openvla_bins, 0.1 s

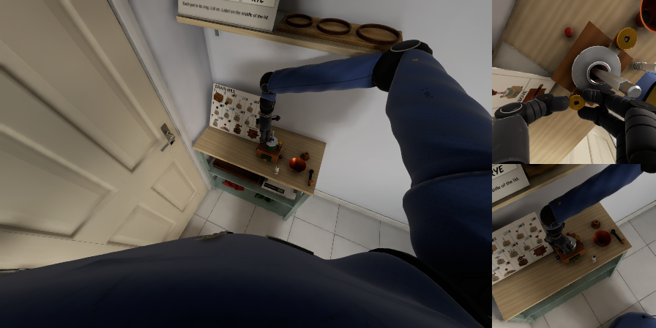R 105 -169 1025, 0 52 86, 14 85 -51, 16, tips 0 -19 157, 15 21 159, -15 17 159. Base. Camera 930, 0 -52 -86

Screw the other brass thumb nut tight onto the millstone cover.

129 128 129 129 149 162 0 128 127 128 128 129 128 128 129 128 128 128 128
